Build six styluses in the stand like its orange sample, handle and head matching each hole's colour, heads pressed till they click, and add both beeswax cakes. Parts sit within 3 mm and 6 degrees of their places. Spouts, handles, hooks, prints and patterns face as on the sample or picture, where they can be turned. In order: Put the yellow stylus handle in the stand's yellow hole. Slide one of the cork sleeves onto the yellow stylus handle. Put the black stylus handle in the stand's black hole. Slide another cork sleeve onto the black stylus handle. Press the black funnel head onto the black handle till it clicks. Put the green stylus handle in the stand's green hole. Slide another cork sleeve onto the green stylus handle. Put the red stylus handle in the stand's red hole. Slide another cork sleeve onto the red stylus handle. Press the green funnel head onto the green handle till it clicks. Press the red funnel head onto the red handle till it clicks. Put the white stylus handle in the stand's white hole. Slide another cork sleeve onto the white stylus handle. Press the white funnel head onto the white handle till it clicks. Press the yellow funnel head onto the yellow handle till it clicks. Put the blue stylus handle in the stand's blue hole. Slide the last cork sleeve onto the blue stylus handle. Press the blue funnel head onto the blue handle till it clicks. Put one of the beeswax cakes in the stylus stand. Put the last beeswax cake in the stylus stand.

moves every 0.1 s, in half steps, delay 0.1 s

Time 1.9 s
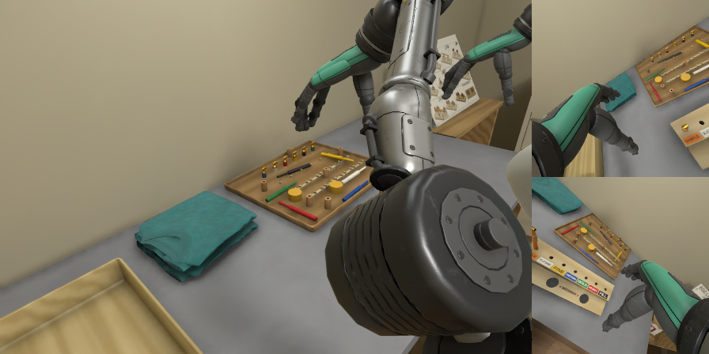C529 R607557430500600501423500564096t515488623i521606624m504606625r487607622l472604602e691557393 L524551382501600500578500437096t515512623i521394624m504394625r487393622l472396602e519539292

hold
Lm500502500
Li498500500m500519499r500511501l500502501
Li496500500m500544485r500542494l502524507
Li495500500m501556462r502564467l506554496
Lm502542456r503552448l507562468
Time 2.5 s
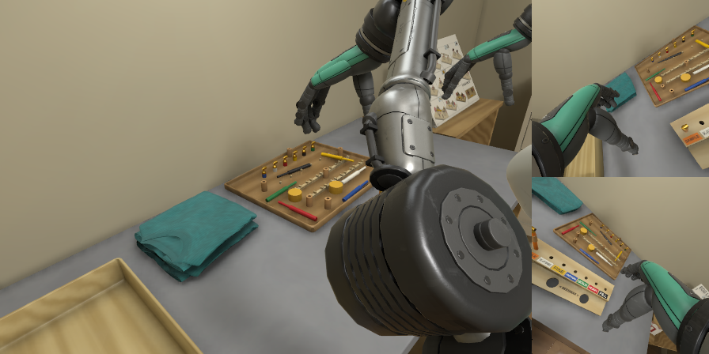C529 R607557430500600501423500564096t515488623i521606624m504606625r487607622l472604602e691557394 L524551382501600500578500437081t515512623i517394624m504438610r488436615l474421609e519539292

Li498500500m502519468r502524453l504539454
hold
Lm501501493l500499483
Lm500500495r500500498
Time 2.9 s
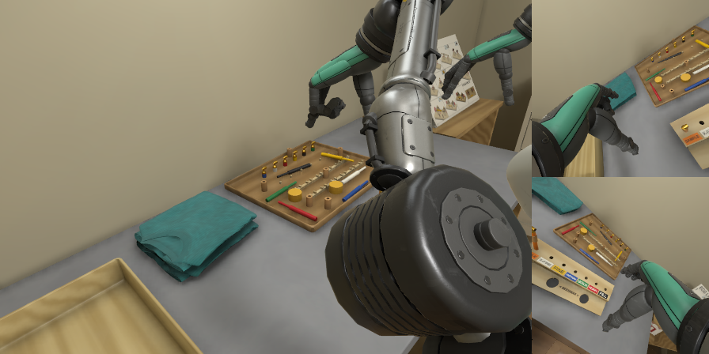C529 R607557430500600501423500564096t515488623i521606624m504606625r487607622l472604602e691557394 L524551382501600500578500437072t515512623i516395624m506456579r490460568l478461564e519539292

Rm500498500 Lr500500498
Ri498500500m500481499r500489501l500498501 Ll501500499
Ri496500500m500456485r500458494l502476507 Ll501500499
Ri495500500m502444462r502436467l506446496
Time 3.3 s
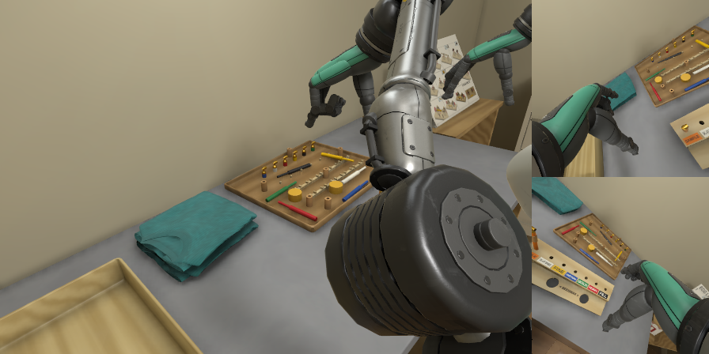C529 R607557430500600501423500564093t515488623i519606624m504585623r487591623l472598605e691557394 L524551382501600500578500437072t515512623i516394624m506456574r490460566l479461560e519539292

Rm502458456r503448447l507438468
Ri498500500m502481468r502475456l504461454
Rl502488462
Rm500498493
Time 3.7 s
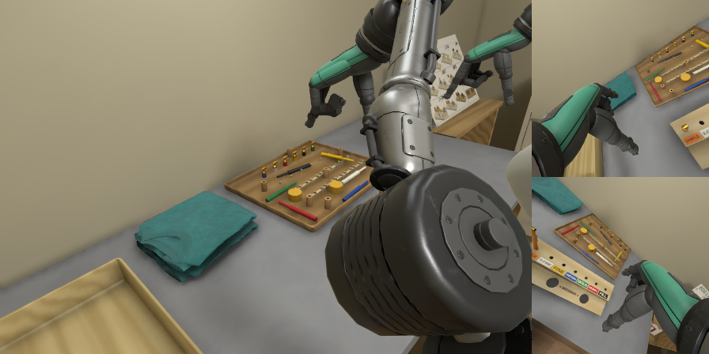C529 R607557430500600501423500564072t515488623i516605624m506544579r490539571l478539565e691557393 L524551382501600500578500437072t515512623i516394624m506456574r490460566l479461560e519539292

Rm500500495r500501495l501500494
R502500501r500500498l500500498
R504500507497500503500r500500498
R509502519491500510500r500500498
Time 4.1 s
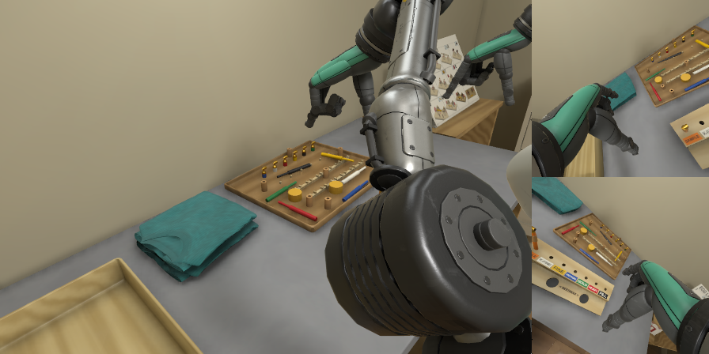C529 R607557430499600500423500564072t515488623i516605624m506544574r490539568l479539560e692558394 L524551382501600500578500437072t515512623i516394624m506456574r490460566l479461560e519539292

R513504531487500515500r500500498
R516510543482500519500e502542521
R513516552478498523500r500501499e498550527
R505524558475496526500e489560536 L501498498
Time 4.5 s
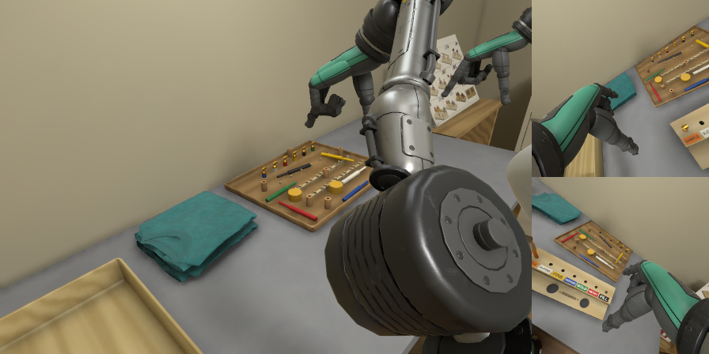C529 R609558437487599489423498564072t515488623i516605624m506544574r490539567l478539560e692564397 L524551382501600500578500437072t515512623i516394624m506456574r490460566l479461560e519539292

R491532562472494525500e476564545
R475540561472490525500e461558553
R456544555472486523500e452554554
R438540546476482518500e437546554
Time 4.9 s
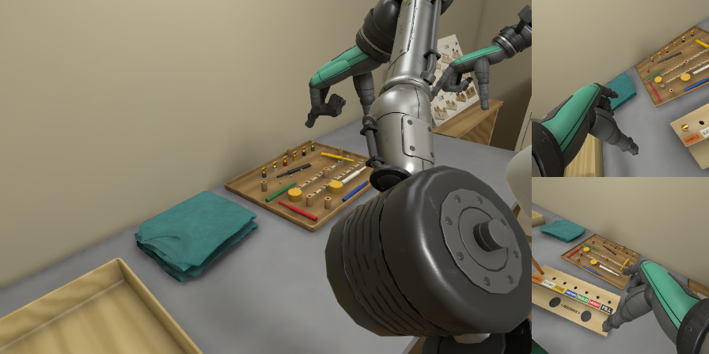C529 R604567451469588464419495558072t515488623i516605624m506544574r490540566l478539560e684580410 L524551382501600500578500437072t515512623i516394624m506456574r490460566l479461560e519539292

R420538534479480513500e427534555
R409532524483480509500e423518547
R404522513488480505500e421498541
R406512505494482500500e424488531 L500500500
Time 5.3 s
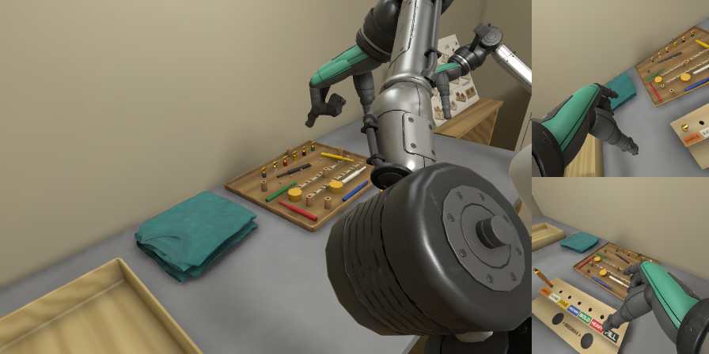C529 R588573456469580449412496547072t515488623i516605624m506544574r490540566l478539560e671585418 L524551382501600500578500437072t515512623i516394624m506456574r490460566l479461560e519538292

R413502498499484498500e428482522
R425498494501486496500e437478514
R438496491503490497500e448472511
R452492494505494497500e463476505
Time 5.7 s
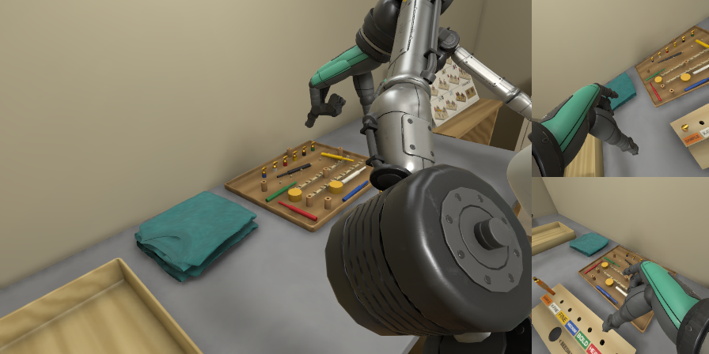C529 R570574455478580444407499536072t515488623i516605624m506544574r490540566l478539560e655581424 L524551382501600500578500437072t515512623i516394624m506456574r490460566l479461560e519539292

R468492494505496497500e474480503
R483494495
hold
R500500500500500500500
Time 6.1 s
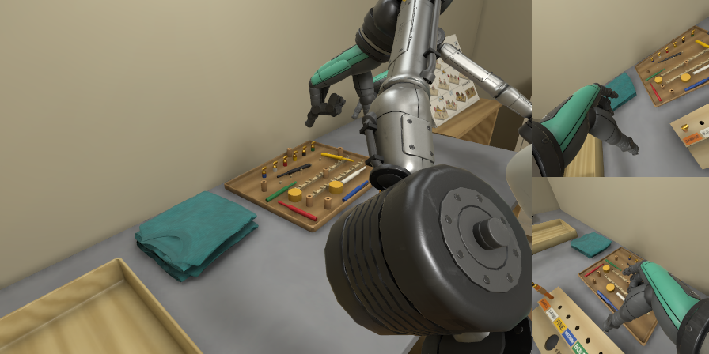C529 R564572454481582446406500533072t515488623i516605624m506544574r490540566l478539560e649577424 L524551382501600500578500437072t515512623i516394624m506456574r490460566l479461560e519539292

hold
hold
hold
hold
hold
